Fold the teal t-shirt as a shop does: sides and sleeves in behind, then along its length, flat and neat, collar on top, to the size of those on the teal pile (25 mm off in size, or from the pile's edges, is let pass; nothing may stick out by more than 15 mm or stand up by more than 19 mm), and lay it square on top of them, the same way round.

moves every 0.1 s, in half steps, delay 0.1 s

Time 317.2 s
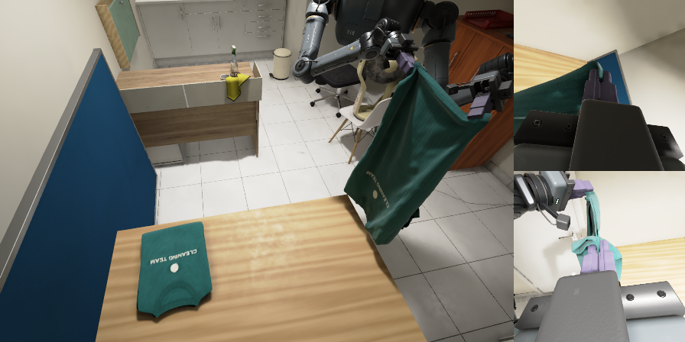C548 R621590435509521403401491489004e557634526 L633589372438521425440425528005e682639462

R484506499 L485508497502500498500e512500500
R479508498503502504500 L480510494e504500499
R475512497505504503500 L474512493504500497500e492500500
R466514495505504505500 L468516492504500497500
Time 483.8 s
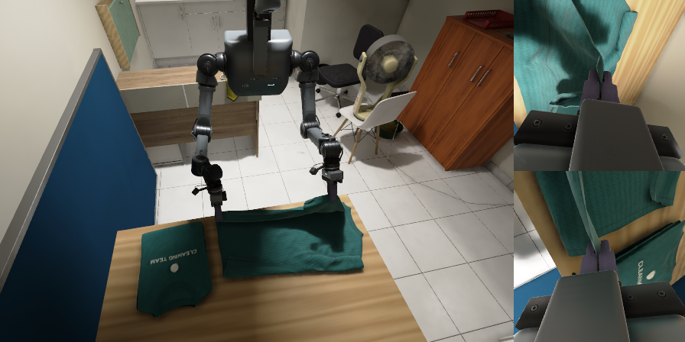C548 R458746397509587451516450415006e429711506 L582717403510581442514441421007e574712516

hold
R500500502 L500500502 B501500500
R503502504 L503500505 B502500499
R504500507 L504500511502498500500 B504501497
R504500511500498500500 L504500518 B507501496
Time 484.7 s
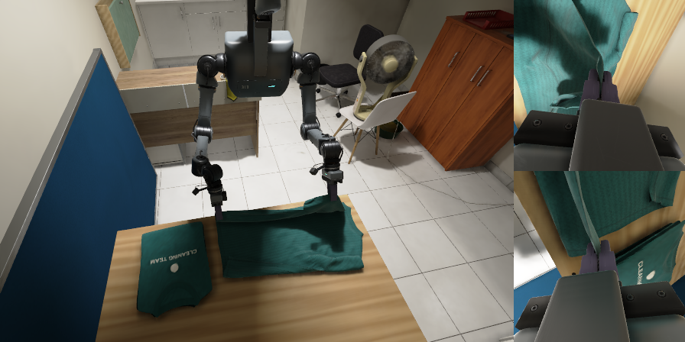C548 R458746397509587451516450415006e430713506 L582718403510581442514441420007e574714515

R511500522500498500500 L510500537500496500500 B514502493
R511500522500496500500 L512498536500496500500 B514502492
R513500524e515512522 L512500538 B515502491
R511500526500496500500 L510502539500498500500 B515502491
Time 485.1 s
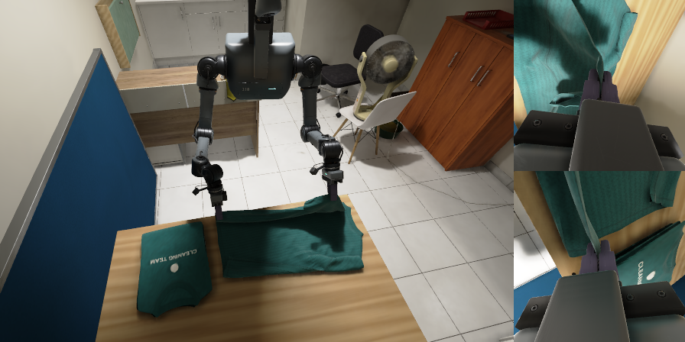C548 R458746397509587451516450415006e431715506 L582717403510581442515441421007e575717514

R513500524 L510500539500496500500 B515502492
R511500522500498500500 L512500536 B515502492
R511500522500496500500 L511500534502496500500 B514502492
R510500520 L509500533 B513502493
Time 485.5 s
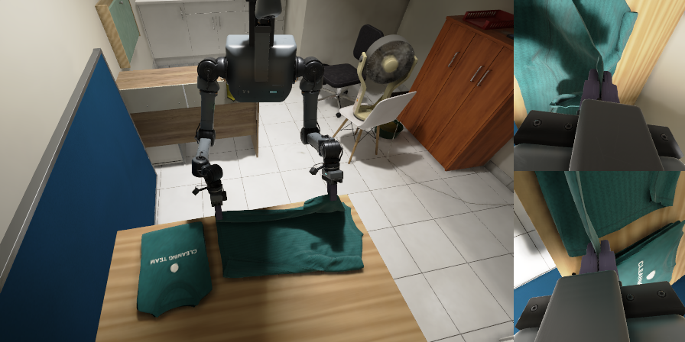C548 R458746397509586451516450415006e434717505 L582718403510581442514441421007e575720512

R510500520502498500500 L508500531500498500500 B512502494
R510502518502498500500 L508502527500498500500 B510502494
R507500513500498500500 L506500521500498500500 B508501495
R504500511 L506500517500498500500 B507501496
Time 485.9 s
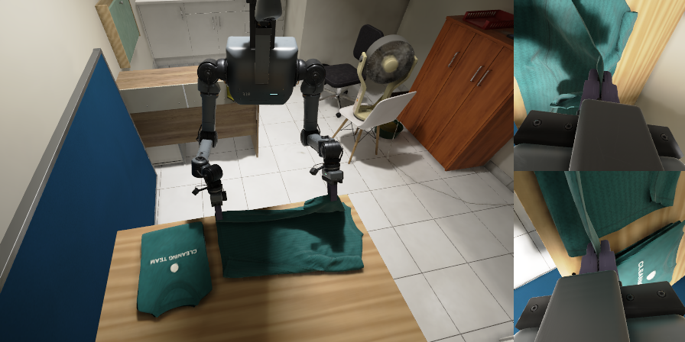C548 R458746397509587451515450415006e436719505 L582717402510581442514441420007e575721511

R502500508500498500500 L503500514 B505501497
R503500504
hold
hold
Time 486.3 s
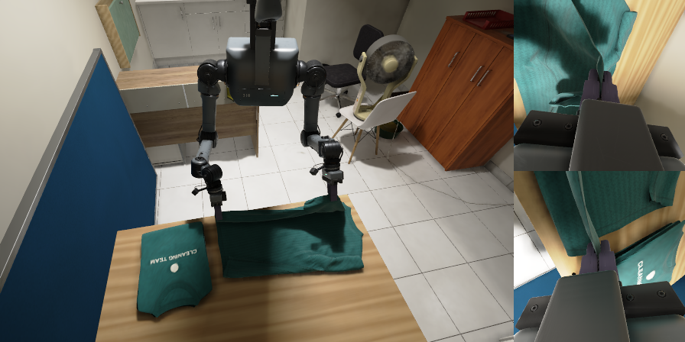C548 R458746397509587451516450415006e436719505 L582717402510581442514441421007e575722510

R500500500
L500500500
hold
hold
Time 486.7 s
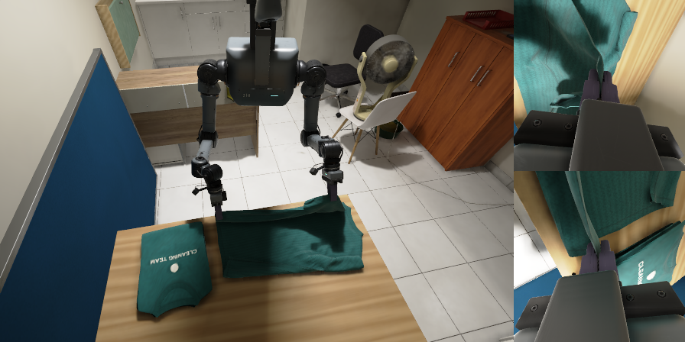C548 R458746397509587451516450415006e436719505 L582717402510581442514441420007e575722511

hold
hold
hold
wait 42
R500500500502500500500 L502502498502500500500
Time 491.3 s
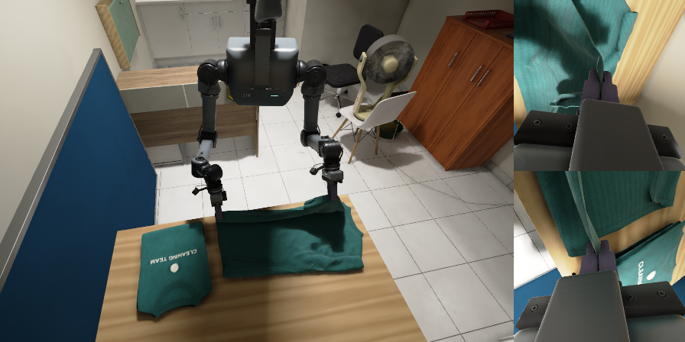C548 R458746397509587451516450415006e436719505 L582718402510581442514441420007e575722511

R500502498504500501500 L501506494504500501500
R501502494507500503500 L502510487509500502500
R501504494509500502500 L503514483513500503500
R500506492513500503500 L506520478517500503500
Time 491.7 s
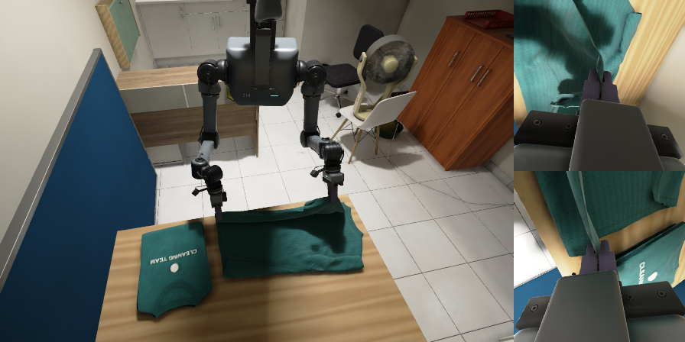C548 R458747397509589454516453413006e439719503 L582719401509584446515445418007e574721508

R500508492517500505500 L505526476521500504500
R502508491519500504500 L507528474523498503500
R502508491519500504500 L507530474523500503500
R502508491519500504500 L505532474526500505500
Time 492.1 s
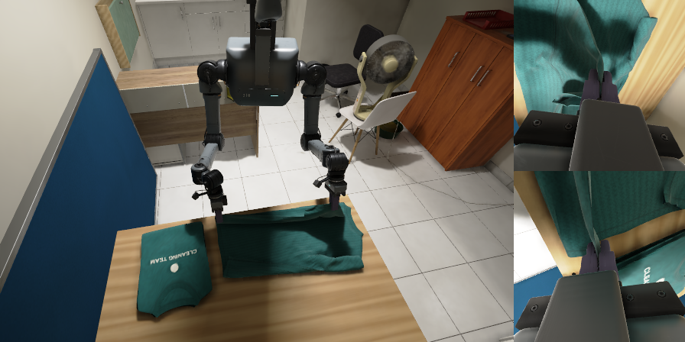C548 R458748395506594466517466408006e446716495 L584725395507592461517460410007e573718498

R500510492519500504500 L503532477526500505500
R500508492519502504500 L505532476521500504500
R503508493519500504500 L506534478519500504500
R501510494521500504500 L504536479519500504500
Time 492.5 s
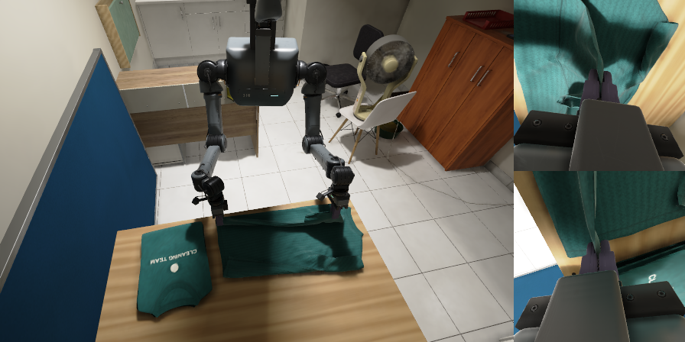C548 R459750393504598481518480404006e450711487 L585733390504597478517477404007e573713487

R499510494521500504500 L504534479519500504500
R500510492519500504500 L504534479519500504500
R503512493519500504500 L505536483519500504500
R501512496517500505500 L503536485519500502500
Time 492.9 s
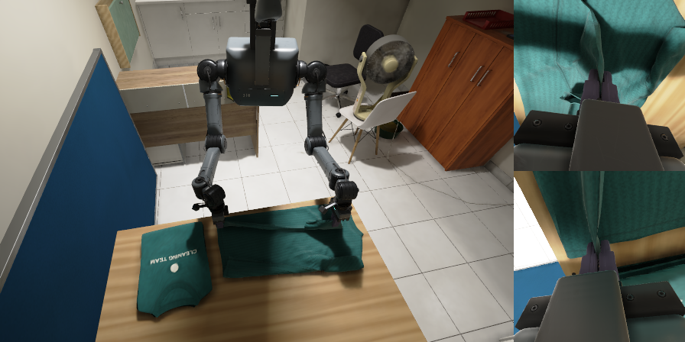C548 R459753392501600496519496402006e451705478 L586741385501600493518493402007e574707478

R499510496517500505500 L502534487517500503500
R499510494517500503500 L502534487515500503500
R501510494515500503500 L502534487515500503500
R501510496513502503500 L502530489513500503500
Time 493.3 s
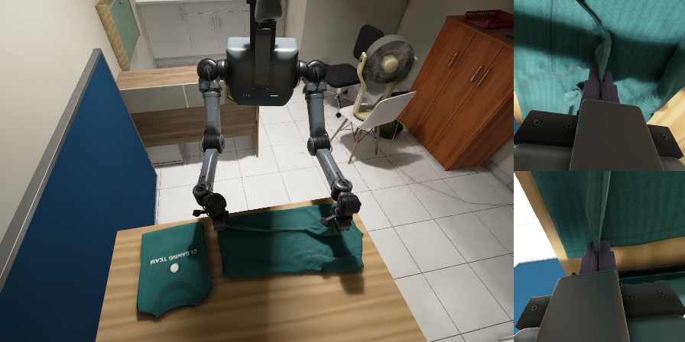C548 R459755391498599510519510402006e449698471 L586749382499600506518506402007e575699470

R502508498511502502500 L502528491511500502500
R502508498511500502500 L501524496511500502500
R500506498509500502500 L500518498509500502500
R500504498504500501500 L502512498504500501500
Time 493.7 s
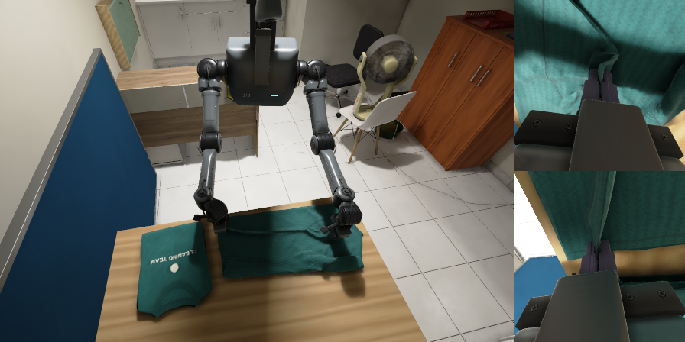C548 R459757390496598519518519403006e448691465 L586755381497599515518516403007e577691462

R500502500502500500500 L502508498502500500500
R498502500502500500500 L500506502
hold
R500500500
